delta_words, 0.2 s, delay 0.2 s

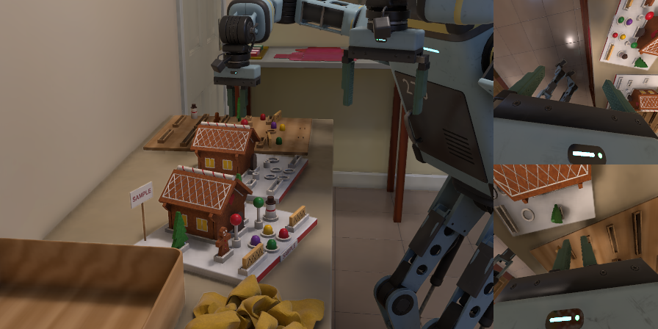R -28 382 1462, 0 100 -1, -95 0 32, 20. L 224 236 956, 0 100 0, -85 0 52, 110. Base. Camera 501, 0 34 94, 100 1 0

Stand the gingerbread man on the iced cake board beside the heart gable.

R left 33 up 3 away 102 tipaway 0 L right 0 tipaway 0 B500500500
